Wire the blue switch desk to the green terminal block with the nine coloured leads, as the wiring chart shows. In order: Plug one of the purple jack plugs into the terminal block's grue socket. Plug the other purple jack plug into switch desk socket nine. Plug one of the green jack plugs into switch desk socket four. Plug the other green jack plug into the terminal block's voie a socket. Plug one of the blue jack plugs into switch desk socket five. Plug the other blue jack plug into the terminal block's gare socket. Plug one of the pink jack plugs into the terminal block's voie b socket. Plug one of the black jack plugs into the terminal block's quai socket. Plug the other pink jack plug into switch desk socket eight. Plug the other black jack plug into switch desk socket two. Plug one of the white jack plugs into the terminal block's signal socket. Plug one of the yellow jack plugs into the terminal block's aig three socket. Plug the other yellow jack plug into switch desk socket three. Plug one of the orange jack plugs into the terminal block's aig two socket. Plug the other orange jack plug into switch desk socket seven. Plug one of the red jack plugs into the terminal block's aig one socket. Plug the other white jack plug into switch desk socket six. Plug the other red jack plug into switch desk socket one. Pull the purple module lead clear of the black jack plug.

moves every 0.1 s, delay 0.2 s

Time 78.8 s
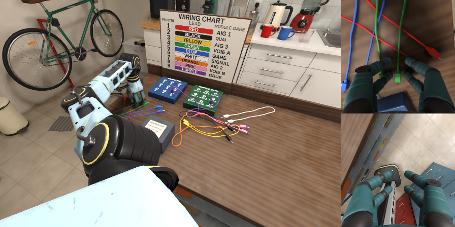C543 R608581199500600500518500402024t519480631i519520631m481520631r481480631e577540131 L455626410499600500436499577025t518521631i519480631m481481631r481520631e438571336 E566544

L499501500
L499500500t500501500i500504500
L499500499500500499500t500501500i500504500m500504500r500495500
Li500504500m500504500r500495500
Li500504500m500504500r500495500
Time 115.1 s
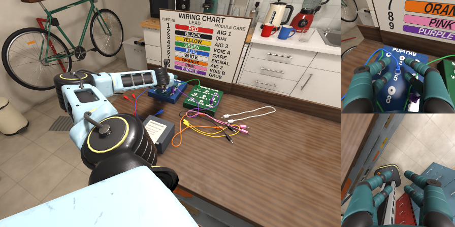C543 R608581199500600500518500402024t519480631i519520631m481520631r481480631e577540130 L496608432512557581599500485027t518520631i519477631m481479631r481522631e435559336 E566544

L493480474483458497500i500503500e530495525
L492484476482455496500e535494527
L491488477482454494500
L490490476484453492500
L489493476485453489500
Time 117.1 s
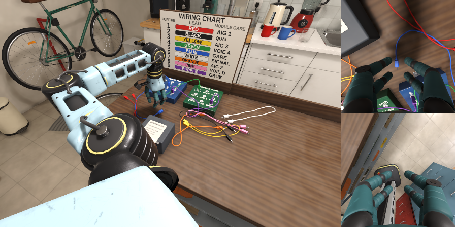C543 R608581199500600500518500402024t519480631i519520631m481520631r481480631e577540130 L482610389496600499441499580024t518520631i519480631m481480631r481520631e432559333 E566544

hold
hold
hold
hold
L499507499e501504500
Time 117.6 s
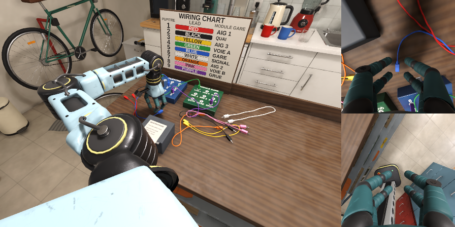C543 R608581199500600500518500402024t519480631i519520631m481520631r481480631e577540130 L482616387500600500434500575024t518520631i519480631m481480631r481520631e430560331 E566544

L499514498
L499519498
L499519498
L499517498
L500514499t500495500i500505500m500505500r500494500
L500510499500500500500
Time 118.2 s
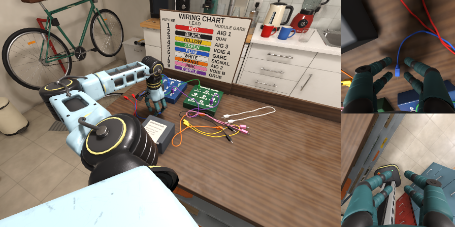C543 R608581199500600500518500402024t519480631i519520631m481520631r481480631e577540130 L482622387500600500434500575024t518520631i519480631m481480631r481520631e430561331 E566544

L499505499t500495500m500505500r500494500
L499502499t500495500i500505500m500505500r500494500
Lt500495500m500505500r500494500
Lt500495500i500505500m500505500r500494500
Lt500495500i500505500m500501500r500499500
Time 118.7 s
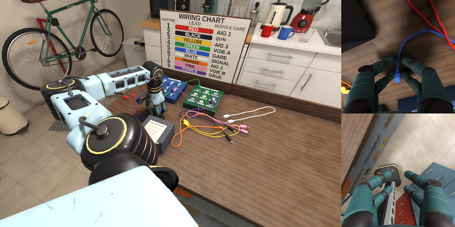C543 R608581199500600500518500402024t519480631i519520631m481520631r481480631e577540130 L482626387500600500434500575014t518515631i519485631m481485631r481515631e431561331 E566544

L500502499t500495500i500505500m500500499r500499499
L499503499t500495500i500505500m500500499
L499503499t500495500i500505500
Lt500495500i500505500
L499504499t500494500i500506500
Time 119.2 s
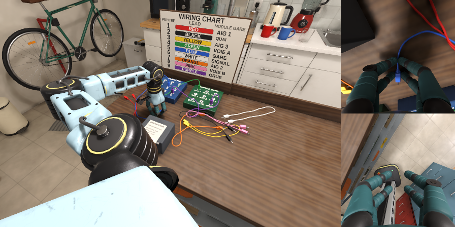C543 R608581199500600500518500402024t519480631i519520631m481520631r481480631e577540130 L482626387500600500434499575000t518507631i519492631m481486631r481513631e431561332 E566544

Lt500494499i500507499
L499504499500500499500t500493497i500509496m500506498r500493498
Lt500483491i500523487m500521491r500478490
L499503499501500498500t500475484i500535476m500533481r500467480
L499498500t500473482i500538472m500535477r500465476
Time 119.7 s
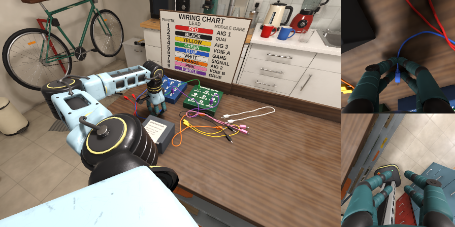C543 R608581199500600500518500402024t519480631i519520631m481520631r481480631e577540131 L482626388499600500434499575000t518506633i519493633m481487631r481512631e431561332 E566544

L499487500500501500500e499501499
L500473501499503501500e502501502
L503456502497513504500e509496510
L507446504495524508500e517489519
L512444506494534512500e525483526
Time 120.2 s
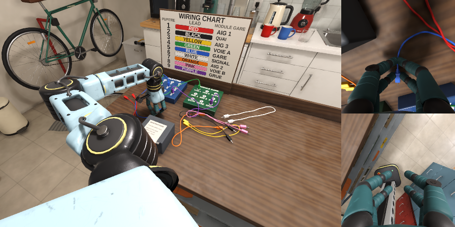C543 R608581199500600500519500402024t519480631i519520631m481520631r481480631e577540130 L482622387500600500435500576000t518503631i519494632m481489631r481510631e431561331 E566544

L516448508494540514500e531482529
L522454509495543515500e536484529
L526460509497544516500
L531465508499544517500
L534471508501544517500
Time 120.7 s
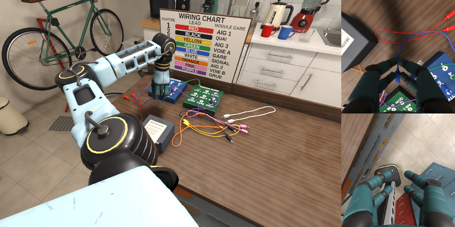C543 R608580199500600500518500402024t519480631i519520631m481520631r481480631e577539130 L487601390484599497476499597000t518503631i519494632m481489631r481510631e440555341 E566544

L537477508504544516500
L539483508506544515500
L540488508508545514500
L541492509509545514500
L540495511511544512500
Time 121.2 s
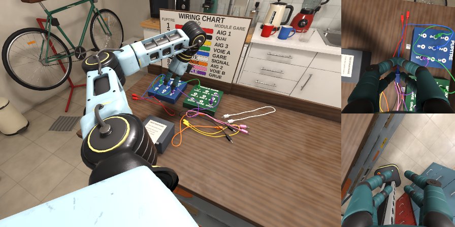C543 R607581199500600500518500402024t519480631i519520631m481520631r481480631e577540130 L501589395464592516540500592000t518503631i519494632m481489631r481510631e455551349 E566544

L540497513513544510500
L538499517514544508500i500537472
L536501521515545507500
L533505525516544505500
L532509527516544502500
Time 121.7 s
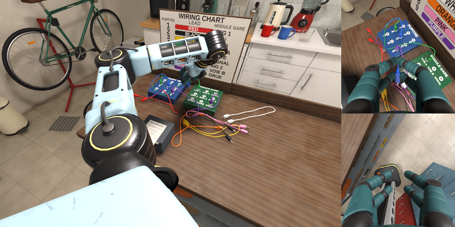C543 R607581199500600500518500402024t519480631i519520631m481520631r481480631e577540130 L518587401471580552587500549000t518503631i519494632m481489631r481510631e461550351 E566544

L532519520516542500500
L533529509514539498500
L528537498511530498500t500480488i500530480m500528484r500472483
L521540493507521498500t500487492i500521487m500519490r500480490
L512536493t500493496i500511494m500510496r500490496
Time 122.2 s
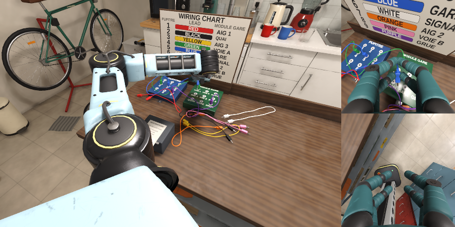C543 R607581199500600500518500402024t519480631i519520631m481520631r481480631e577540130 L534592411507565576599501490000t518503631i519494632m481489631r481510631e456551349 E566544

L505529495t500498498i500505497m500504498r500496498
L501519497i500505497
L499510499i500505497m500505498r500495498
Lt500497498
hold
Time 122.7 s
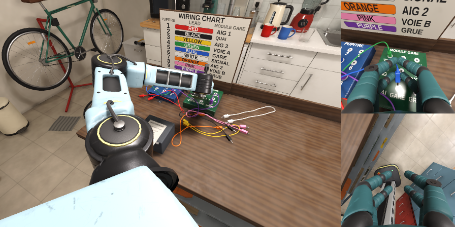C543 R607581199500600500519500402024t519480631i519520631m481520631r481480631e577540130 L540606410522560577596501472000t518505631i519493631m481487631r481511631e456552349 E566544

Li500505498
hold
Lt500498499i500504498
hold
hold
hold
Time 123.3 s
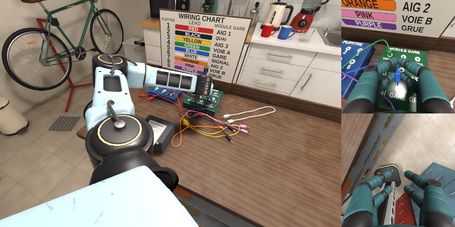C543 R607581199500600500518500402024t519480631i519520631m481520631r481480631e577540130 L540607410522560577596500472000t518505630i519493631m481487631r481511631e456552349 E566544

hold
L500501497502500499500
L500503495504500498500
L500504494
L500504495
L499504496
L499503497
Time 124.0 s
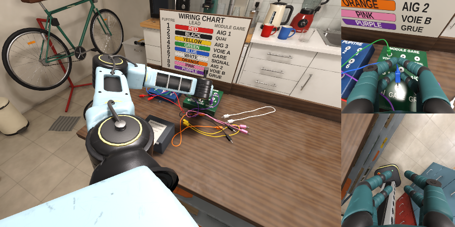C543 R607581199500600500518500402024t519480631i519520631m481520631r481480631e577540130 L540608409523557579596500472000t518505630i519493631m481487631r481511631e456553349 E566544

L499502497
L498501496t500498499
L498500496i500503498
L498499496t500497499i500504498
L498499496t500488494i500518491m500518492r500482491
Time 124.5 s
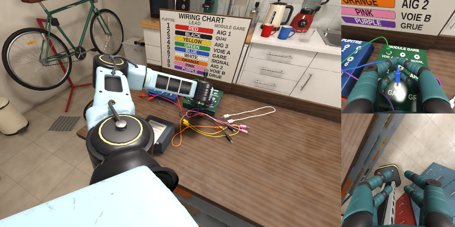C543 R607581199500600500518500402024t519480631i519520631m481520631r481480631e577540130 L540610408524557579596500472000t518506630i519493631m481487631r481512631e456553349 E566544

L499498496t500479488i500530481m500530483r500470482
L499499496t500476485i500535474m500536477r500465476
Lm500535477
L498500496i500535475
L498500495t500476486
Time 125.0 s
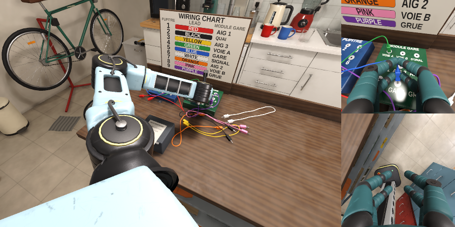C543 R607581199500600500518500402024t519480631i519520631m481520631r481480631e577540130 L540609406523557579596500472000t518503630i519494630m481488630r481510630e456553349 E566544

L497500493
L496500491i500536474
L497502490t501476485
L498503490i500537474
L499505493
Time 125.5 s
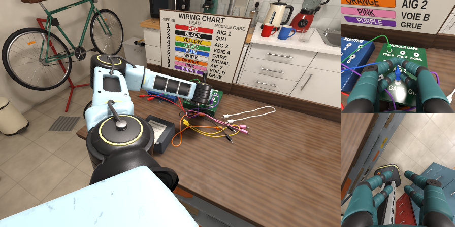C543 R607581199500600500518500402024t519480631i519520631m481520631r481480631e577540130 L539609405524556579596500472000t518503630i519493631m481489630r481510631e455553349 E566544

L499506496t500476485
Li500537473
hold
hold
L499505498
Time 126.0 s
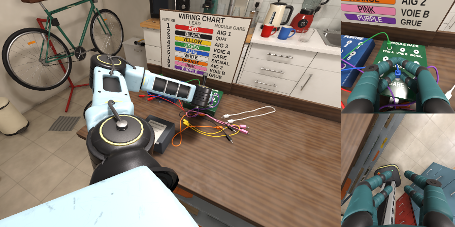C543 R607581199500600500518500402024t519480631i519520631m481520631r481480631e577540130 L539611403523556579596500472000t519503630i519493631m481489630r481510631e455553349 E566544

L499507498
L500509499
L500510500
L500511502
L500511503
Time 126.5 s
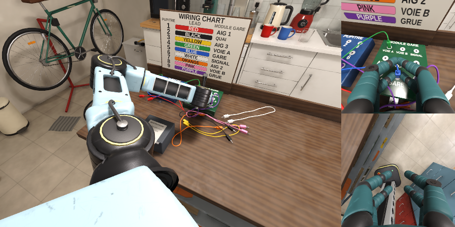C543 R608581199500600500518500402024t519480631i519520631m481520631r481480631e577540131 L539611403524556579596500472000t518503630i519493631m481489630r481510630e455553350 E566544

L500509503
L500510503r500466477
hold
hold
hold
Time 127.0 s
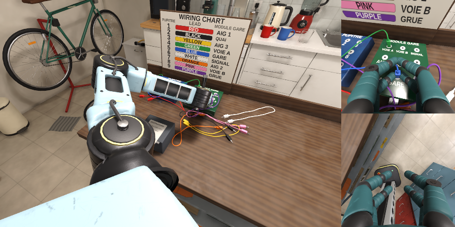C543 R608581199500600500519500402024t519480631i519520631m481520631r481480631e577540131 L539613404524556579596500472000t518503630i519493631m481489630r481510630e457553351 E566544

hold
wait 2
L500504501t500478487i500534476m500532480r500468480
L499501499t500492494i500519488m500519490r500482490
L499500499t500510500i500497498m500500499r500501499
L499498498t500516501i500487500m500492501r500510501
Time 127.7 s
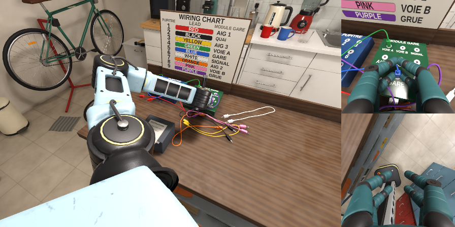C543 R608581199500600500518500402024t519480631i519520631m481520631r481480631e577540131 L539613404524556579596500472000t518503630i519493631m481489630r481510630e457553351 E566544

L497492490t500514501i500484501m500491501r500511501
L495483480500499500500i500485501m500491501r500510501
L496470467498495501500m500496500r500504500
L502461459494489501500i500498500m500499500
L518462460488479502500t500501500i500502500m500501500r500499500
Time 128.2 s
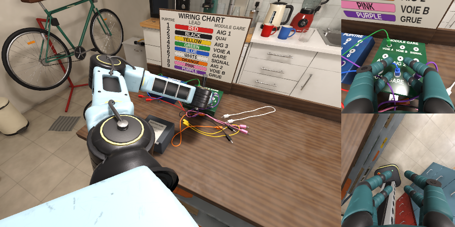C543 R607581199500600500518500402024t519480631i519520631m481520631r481480631e577539130 L538612401523557579596500472020t518518631i519482631m481481631r481519631e454552348 E566544

L533469467482469502500
L542479474478463501500i500502500
L545486478477459499500e591496509
L544491480477458496500e584494501
L541494482478458493500
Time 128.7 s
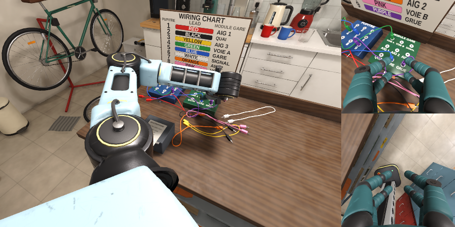C543 R608581199500600500518500402024t519480631i519520631m481520631r481480631e577540130 L546598387499571570600499503025t518520631i519479631m481479631r481520631e470552353 E566544

L539497483479458489500
L538500483480459486500
L539504482482459484500
L539508482484459482500
L540514480487459481500
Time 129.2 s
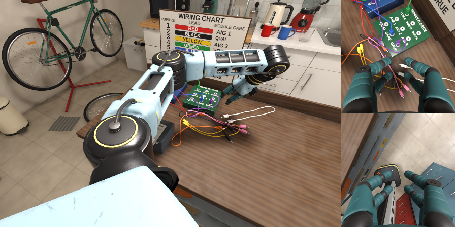C543 R607581199500600500518500402024t519480631i519520631m481520631r481480631e576540130 L561596379475589538583499556025t518520631i519479631m481479631r481520631e500551351 E566544

L539520480489460480500
L535530482492465481500
L528536485495471483500
L518536490497481488500
L510532495499490493500
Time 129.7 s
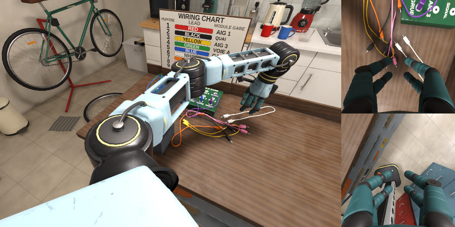C543 R607581199500600500518500402024t519480631i519520631m481520631r481480631e576540130 L580603370489599503532500595025t518520631i519479631m481479631r481520631e512555346 E566544

L504521498500496496500
L500512499
hold
hold
L499500500
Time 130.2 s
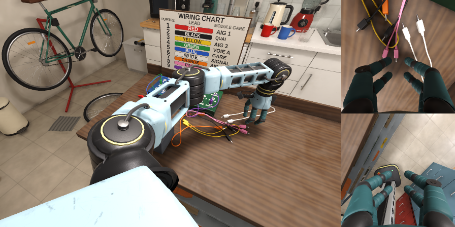C543 R607581199500600500518500402024t519480631i519520631m481520631r481480631e576540130 L585615367500600500515500599025t518520631i519479631m481479631r481520631e512560345 E566544

L499500500
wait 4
L498500500
hold
hold
hold
L498506499500499500500
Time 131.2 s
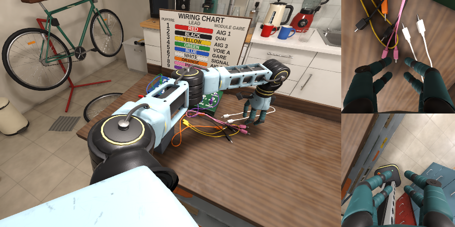C543 R607581199500600500518500402024t519480631i519520631m481520631r481480631e576540130 L585616367500600500515500599025t518520631i519479631m481479631r481520631e511560346 E566544

L498513499
L498518499
L498519499500499500500
L498517499
L498514499t500495500i500505500m500506500r500495500
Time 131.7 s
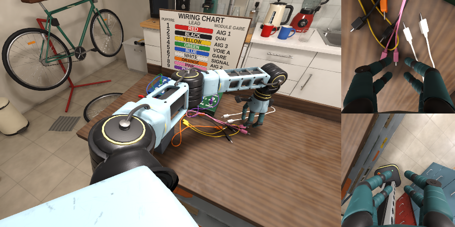C543 R607581199500600500518500402024t519480631i519520631m481520631r481480631e576540130 L585620367500600500514500599025t518520631i519479631m481479631r481520631e511562345 E566544

L499510499
L499506499t500495500i500505500m500506500r500495500
Lt500495500i500505500m500505500r500495500
L499501500t500497499i500504499m500505499r500496499
Lt500491496i500514494m500514494r500486494
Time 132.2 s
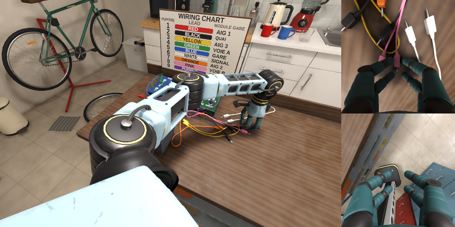C543 R607581199500600500518500402024t519480631i519520631m481520631r481480631e576540130 L585625367500600500513500599015t518515631i519484631m481485631r481515631e511564345 E566544

Lt500490496i500515494m500515493r500485494
Lt500492497i500513495m500511495r500489495
L499499499t500492497i500513495r500492497
L500499499
L502499499i500512495r500493497
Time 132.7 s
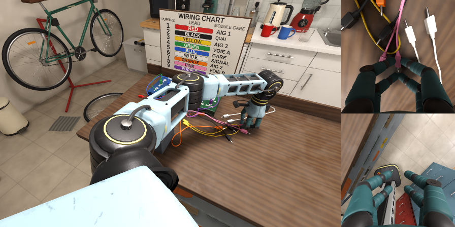C543 R607581199500600500518500402024t519480631i519520631m481520631r481480631e576540130 L585626367500600500513500599007t518511630i519488630m481494628r481506628e511564345 E566544

L505499499t500493497m500507497r500494497
L508499499t500494498i500511496m500506498
L511499500r500495498
L513499499i500510496
L514499500t500494498m500505498r500496498
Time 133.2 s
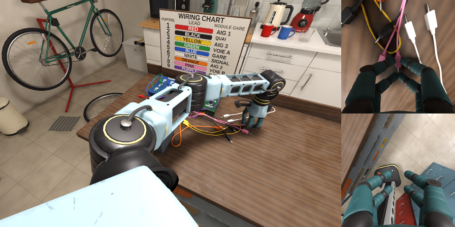C543 R607581199500600500518500402024t519480631i519520631m481520631r481480631e576540130 L587626367500600500513500599007t518511630i519488630m481494629r481506628e513564344 E566544

L514498500t500496499i500507498m500503499r500497499
L515498499t500499499i500502499m500501499r500499499
L514499499t500501500i500499500m500499500r500501500
L509499499t500503500i500497500m500497500r500503500
L504499499t500505500i500495500m500495500r500505500
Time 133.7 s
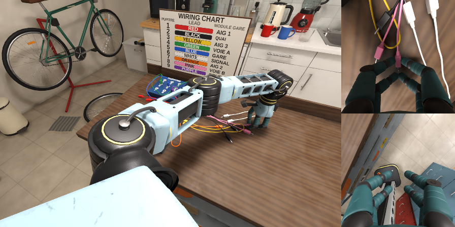C543 R607581199500600500518500402024t519480631i519520631m481520631r481480631e576540130 L593626367500600499513501599009t518512630i519487631m481494629r481507629e522563338 E566544

Lt500507500i500493500m500490501r500509501
Lt500505500i500495500m500490501r500509501
Lm500492502r500507502
L498498499
L494491500t500500501m500497501r500503501
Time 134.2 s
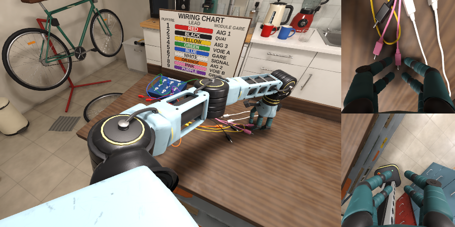C543 R607581199500600500519500402024t519480631i519520631m481520631r481480631e576540130 L595625367500600500513500599023t518520630i519480631m481484630r481516630e526562335 E566544

L489483500
L480477501
L473476501
L472480501
L476487501
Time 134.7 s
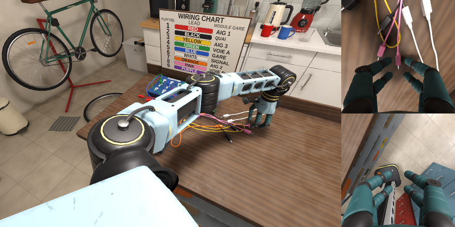C543 R607581199500600500518500402024t519480631i519520631m481520631r481480631e576540130 L591620367500600501513499599024t518520631i519480631m481480631r481520631e521561339 E566544

L484494500
hold
hold
hold
hold
